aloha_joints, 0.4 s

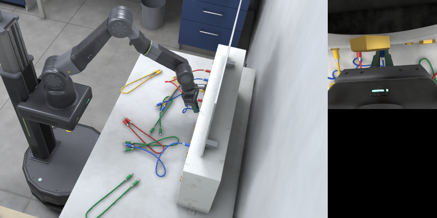R joints -16 53 69 -10 38 22, 732 105 879, 37 0 -93, 1 -100 0, 12. Torso joints 430. Base. Camera 805 -1040 2190, -13 64 -76, 96 27 6
[-0.282, 0.920, 1.208, -0.166, 0.659, 0.387, 0.11, 0.430, 0.000, 0.000, 0.000]

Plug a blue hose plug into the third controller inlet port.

[-0.278, 0.941, 1.168, -0.169, 0.663, 0.384, 0.00, 0.430, 0.000, 0.000, 0.000]
